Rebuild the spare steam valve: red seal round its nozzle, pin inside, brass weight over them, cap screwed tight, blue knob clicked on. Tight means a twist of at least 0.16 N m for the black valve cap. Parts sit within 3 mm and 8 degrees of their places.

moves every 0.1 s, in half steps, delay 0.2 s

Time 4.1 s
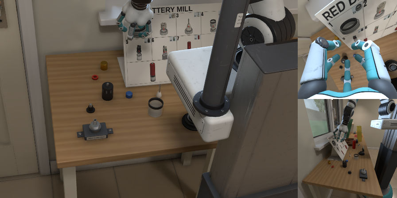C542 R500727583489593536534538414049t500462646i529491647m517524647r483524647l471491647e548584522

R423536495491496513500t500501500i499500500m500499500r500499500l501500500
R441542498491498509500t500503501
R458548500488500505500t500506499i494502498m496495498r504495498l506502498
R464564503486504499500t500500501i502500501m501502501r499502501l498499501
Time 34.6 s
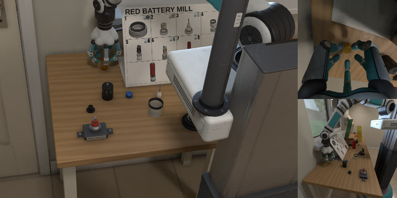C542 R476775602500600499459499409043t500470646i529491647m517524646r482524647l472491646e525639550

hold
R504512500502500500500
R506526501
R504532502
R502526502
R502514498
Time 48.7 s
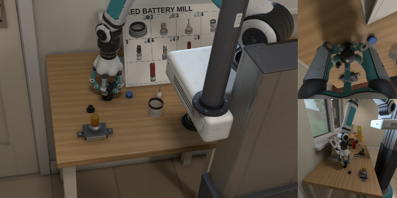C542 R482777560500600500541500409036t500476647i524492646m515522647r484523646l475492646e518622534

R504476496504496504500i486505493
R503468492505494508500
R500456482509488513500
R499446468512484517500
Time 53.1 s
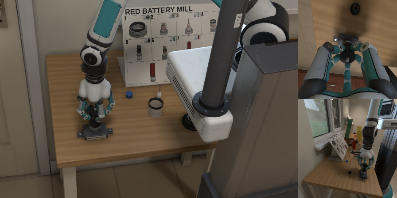C542 R474764513500600500587500451036t500476647i524492646m515522647r484522646l475492646e513607504

R502508498
R502508500
R502510500
R502508498
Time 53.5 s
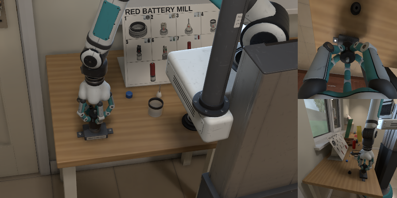C542 R474767513500600500587500452036t500476647i524493646m515522647r484522646l475492646e511609504

R502498498
hold
hold
hold
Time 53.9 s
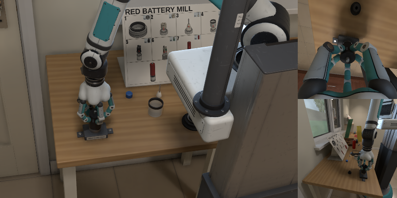C542 R474767513500600500587500451036t500476647i524492646m516522647r484522646l475492646e511610504

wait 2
R502498498500544502500
R502498498500588502500t500511495i487506493m491486493r508486493l512505495
R502498496500602500500
R502498496500604500500
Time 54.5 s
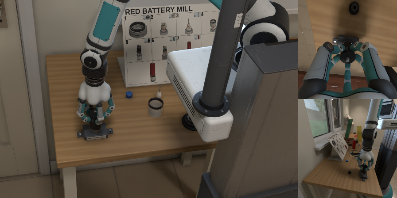C542 R474767513500600500574500433036t500476647i524492646m516522647r485522646l475493646e511610504

R502498496500606502500
R502498496500606502500
R502498496500604500500t500511495i487508493m490488493r507487493l511504494
R502500496500604500500
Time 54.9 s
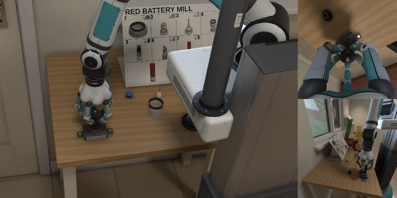C542 R474767513500600500515500401036t500476647i524492646m516521647r485522646l475492646e511609504

R500500496500604502500
R500498498500604502500
R500498498500606500500
R500498498500606500500
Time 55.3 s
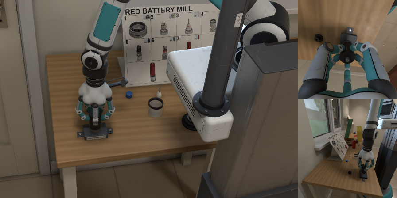C542 R475767513500600500441500419036t500475647i524492646m515521647r484521646l475491646e511610504

R500498498500604502500
R500498498500604502500
R500498500500606500500
R500498500500606500500
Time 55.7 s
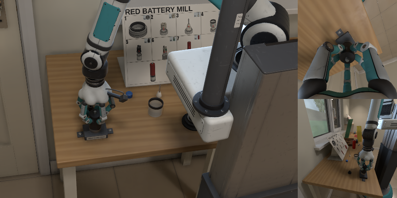C542 R475767513500600500401500485036t500475647i524492646m515521647r484521646l475491646e511610504

R500498500500604500500
R500498500500604502500i488506494m493487494l512506494
R500498500500604502500
R502498500500604500500
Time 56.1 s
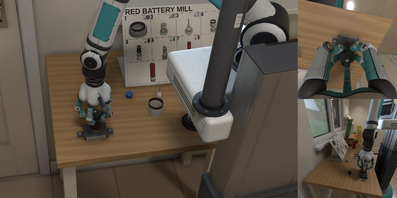C542 R475767512501600500420501560036t500475647i524492646m515521647r484522646l475491646e511610504

R502498500500604500500
R502498500500604500500
R502498500500602500500
R502498500500602500500
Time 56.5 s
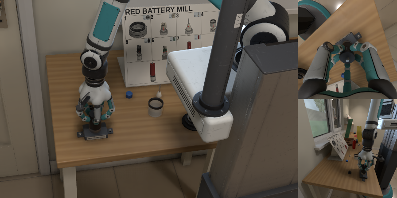C542 R474767513500600500496500600036t500475647i524492646m515521647r484522646l475492646e511610504

R504498500500604500500
R504498500500604500500
R504498500500604500500
R504498498500604500500
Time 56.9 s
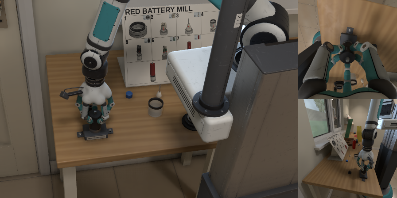C542 R474767513500600500561500580036t500475647i524492646m516521647r484522646l475492646e511610504

R504498498500602500500
R504498498500576500500
R504498498500534500500
Rm491488494r508488494l512505495
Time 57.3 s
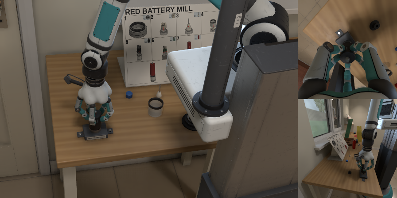C542 R474767513500600500600500506036t500475647i524492646m516521647r485522646l475492646e511610504

hold
Rr507488494l511504495
Rt500505498i494503497m496494497r503494497l505502497
R504500498500496500500t500499500i499500500m500499500r500499500l500500499
R504500498500494500500i501500500m501500500r500501500l499500500
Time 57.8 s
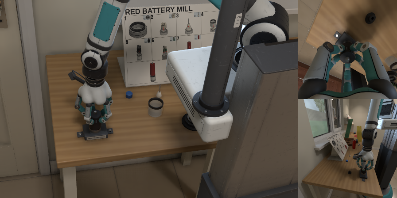C542 R474767513500600500600500498036t500475647i524492646m516521647r485522646l475492646e511610504

R504498498500494500500t500499500m501501500r500501500
R502500498500494500500i501500500r500501500l499500500
R502500498500494500500t500499500i501500500m501501500r499501500l498500500
R502498498500468500500t500494500i505498500m503504500r497504500l495499500
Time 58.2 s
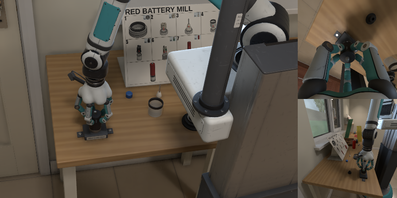C542 R474767513500600500600500502040t500473647i526491647m517523647r484523646l473491646e511610504

R502498498500430500500t500490499i508498499m504506499r495506500l493498500
R502498500500406500500t500493499i507498499m503505499r496505500
R502498500500400500500t500497499i503499500m501502499r498502500l497499500
R502498500498398500500
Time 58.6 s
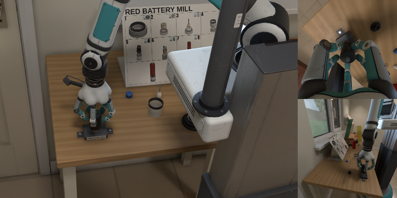C542 R474768512500600500593500537051t500466647i531490646m520527647r481527646l469490646e511610504

R502498500498398500500t500501500
R502498500500400500500
R502498500500400500500
R502498500500398500500
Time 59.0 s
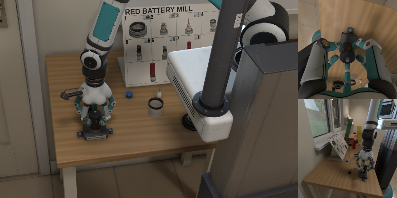C542 R474768513500600499541500591053t500465646i533489647m520528646r479529646l467489646e511610504

R502498500500398500500
R502498498500400500500
R502498498500400500500
R502498500500398500500
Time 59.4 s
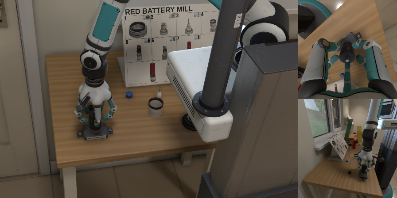C542 R474768513501600500466500594053t500466646i533489647m520528646r479528646l467489646e511610504

R504498500500398500500
R504498500500400500500
R502498500500400500500
R502498500500398500500
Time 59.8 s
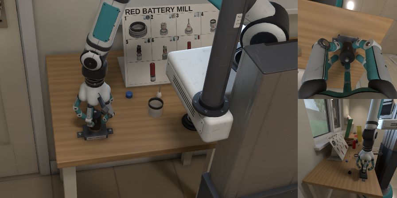C542 R475768513501600500410500543053t500466646i533489647m520528646r479528646l467489646e511610504

R502498500500398500500
R502498500500400500500
R502498498500400500500
R502498498500400500500
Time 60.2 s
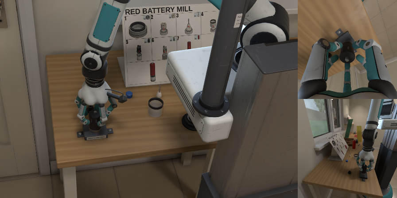C542 R474767513500600501409500459053t500466646i533489647m520528646r479528646l467489646e511610504

R502498500500398500500
R502498500500398500500
R502498500500400500500
R504498500500426500500
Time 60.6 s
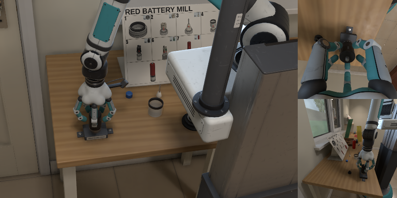C542 R474767513500600500454500411053t500466646i533489647m520528646r479528646l467489646e511610504

R504498500500468500500
hold
R502498498500500500500
hold
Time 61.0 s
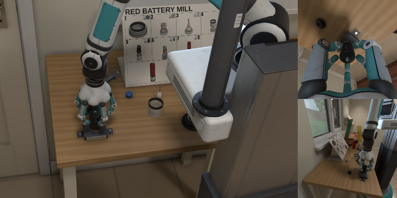C542 R475767513500600500495500400053t500466646i533489647m520528646r479528646l467489646e511610504

Rl499500500
Rt500503500i497501500m498498500r502497500l503501500
R502498500500504500500t500504500i495502500m498497500r503496500
R502498500500506500500t500504500m498497500l504501500
R502498500500506502500t500504500i495502500m498497500r503496500l504501500
R502498500500504502500t500504500i495502500m498497500r503496500
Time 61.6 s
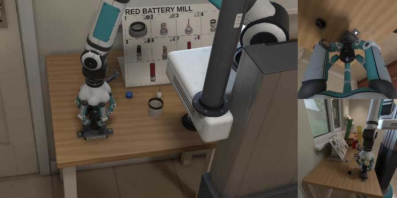C542 R474767513500600500493500400046t500469646i529490647m519526646r482525647l469490646e511610504

R502498500500506500500t500504500i495502500m498497500r503496500l504501500
R502498500500532500500t500505500i499500500m498497500r503496500l504501500
R502500500500570500500t500499500i500500499m498497500r501498500
R502500498500592500500m497496500r500500499l504501500
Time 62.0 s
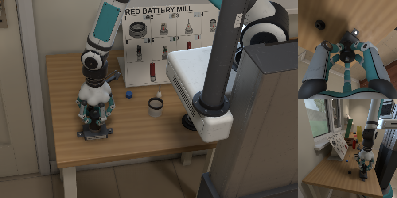C542 R474767513500600500481500402039t500473647i527491647m516523646r485522647l473491646e511610504

R502500498500600500500m500501500r499500499l504501500
R502498500500602500500t500505498i495502498m498498498r502495498l503501498
R504498500500602500500t500510496i490503496m495495496r506490496l508503496
R504500498500602500500t500513495i486505494m492489494r509487494l512503494
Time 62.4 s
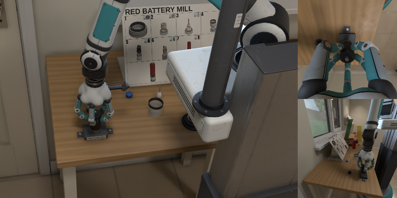C542 R474768513500600500426500432039t500471647i527491647m516521647r484522646l475492647e511610504

R504498498500600500500l513503494
R502498498500600500500
R502498498500602500500i488503495r509488493
R502498498500602500500
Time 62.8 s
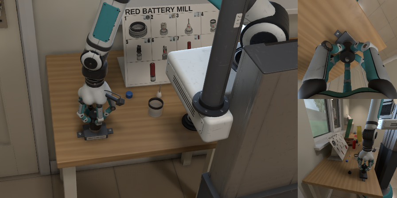C542 R474768513500600500400500502036t500473646i525492646m515521646r485521646l475492646e511610504

R502498498500600500500
R502498498500600502500
R502498498500602502500
R502498498500602500500
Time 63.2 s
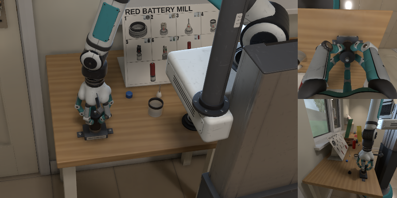C542 R474768513501600500430500571036t500473646i525492646m515521646r485521646l475492646e511610504

R502498498500602500500
R502498498500602500500
R502498498500602502500
R500498498500602502500t500510496i487502495m492490494l513501494
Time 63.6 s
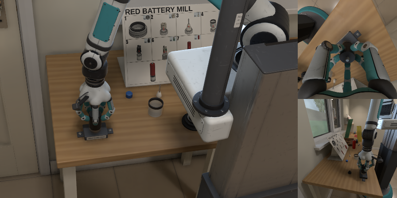C542 R475768513501600500500500600036t500474646i525492646m515521646r485521646l475493646e511610504

R500498498500600500500
R500498498500600500500
R500498498500602500500
R500498498500602502500
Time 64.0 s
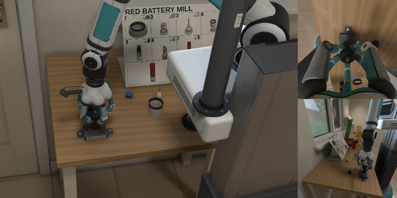C542 R475768513500600500576500565036t500473646i525492646m515521646r485521646l476492646e511610504

R500498498500600502500
R500498498500574500500
R500498498500534500500
hold
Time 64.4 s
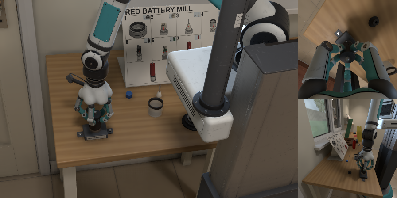C542 R475768513500600500600500506036t500473646i525492646m515521646r485521646l476492646e511610504

hold
R500498500500496500500t500507497i491501496m494494496r507491495l509501496
R500498500500494500500t500502499i497500499m498498499r502497499l503500499
R500498500500494500500t500499500i501500500m501500500r500501500l499500500
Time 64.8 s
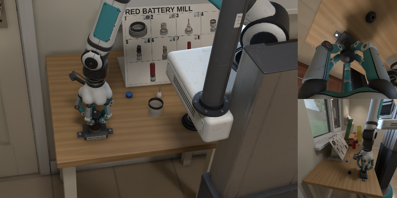C542 R475768513500600500600500498036t500473646i525492646m515521646r485521646l476492646e511610504

R500498500500494500500m501500500
R500498498500494500500t500499500i501499500m501500500r500501500l499500500
R502498498500488502500t500499500m501500500
R502498500500454502500t500496500i503498500m502502500r498502500l497499500
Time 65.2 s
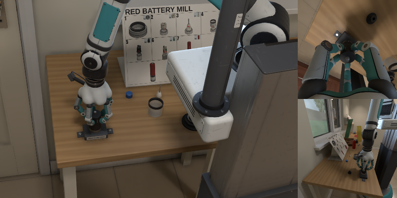C542 R475768513500600500600500502039t500472647i527492647m516523646r484523647l474492646e511610504

R502498500500418500500t500494500i506497500m504505500r496506500l494498500
R502498500500402500500m504505500r496505500
R502498500500398500500i503499500m502503500
R504498500500398500500l498499501
